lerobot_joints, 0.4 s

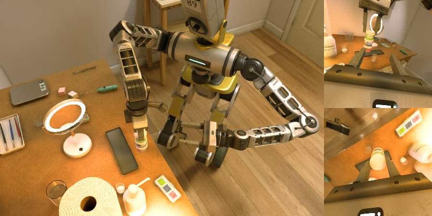R joints 126 5 -124 61 -45 86 93, 516 -43 924, 0 0 -100, 76 65 0, 44. L joints 34 63 -44 122 144 -23 106, 421 86 886, 34 -94 0, -94 -34 0, 70. Torso joints 221. Base. Camera 992 304 1706, -59 -32 -75, -48 88 0
{"right_j1.pos": 125.8, "right_j2.pos": 5.0, "right_j3.pos": -123.5, "right_j4.pos": 61.3, "right_j5.pos": -44.7, "right_j6.pos": 85.7, "right_j7.pos": 93.3, "right_grip.pos": 40, "left_j1.pos": 34.2, "left_j2.pos": 63.4, "left_j3.pos": -43.9, "left_j4.pos": 122.1, "left_j5.pos": 143.8, "left_j6.pos": -22.7, "left_j7.pos": 105.6, "left_grip.pos": 64, "t1.pos": 221.1, "forward.pos": 0.0, "left.pos": 0.0, "turn_left.pos": 0.0}

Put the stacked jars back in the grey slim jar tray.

{"right_j1.pos": 117.7, "right_j2.pos": 4.1, "right_j3.pos": -125.6, "right_j4.pos": 48.8, "right_j5.pos": -47.8, "right_j6.pos": 86.4, "right_j7.pos": 84.1, "right_grip.pos": 31, "left_j1.pos": 33.9, "left_j2.pos": 63.2, "left_j3.pos": -43.7, "left_j4.pos": 122.0, "left_j5.pos": 143.9, "left_j6.pos": -22.8, "left_j7.pos": 105.3, "left_grip.pos": 64, "t1.pos": 221.2, "forward.pos": 0.0, "left.pos": 0.0, "turn_left.pos": 0.0}
